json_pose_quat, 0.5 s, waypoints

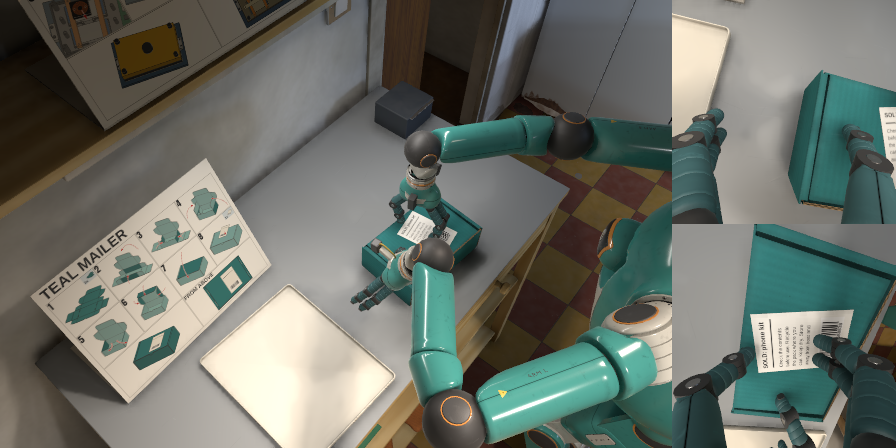R 527 124 934, -6 -1 -100, -98 -17 6, 64, tips 0 -41 145, 12 40 146, -12 40 146. L 513 280 919, 50 -6 -86, 6 -99 10, 126, tips 0 75 145, 12 -73 147, -12 -73 147. Base. Camera 137 852 2008, 40 -46 -80, -76 -64 -1
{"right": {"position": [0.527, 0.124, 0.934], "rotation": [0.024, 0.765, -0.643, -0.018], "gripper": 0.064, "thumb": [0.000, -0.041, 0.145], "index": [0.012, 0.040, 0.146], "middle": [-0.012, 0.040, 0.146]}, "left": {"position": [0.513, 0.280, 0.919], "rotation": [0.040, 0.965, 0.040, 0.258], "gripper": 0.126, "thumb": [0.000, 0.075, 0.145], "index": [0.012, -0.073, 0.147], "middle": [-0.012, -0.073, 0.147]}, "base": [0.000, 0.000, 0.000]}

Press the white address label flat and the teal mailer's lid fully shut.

{"right": {"position": [0.515, 0.122, 0.932], "rotation": [0.028, 0.765, -0.643, -0.023], "thumb": [0.000, -0.041, 0.146], "index": [0.012, 0.038, 0.146], "middle": [-0.012, 0.039, 0.146]}, "left": {"position": [0.512, 0.280, 0.911], "rotation": [0.023, 0.967, 0.034, 0.251], "gripper": 0.116, "thumb": [0.000, 0.070, 0.147], "index": [0.012, -0.073, 0.146]}}
